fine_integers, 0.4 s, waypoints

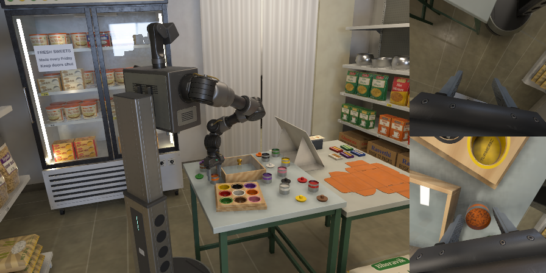R 279 -105 38, 0 0 -100, -100 4 0, 67. L 400 380 175, 0 0 -100, -94 34 0, 67. Camera -832 -1167 786, 67 67 -31, 70 -71 -5
27875,-10461,3834,21784,-22596,50,6690,39957,38023,17531,-18003,25740,22,6722

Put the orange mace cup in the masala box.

27927,-10488,3916,21786,-22608,49,4172,39984,38019,17614,-18004,25739,25,6722
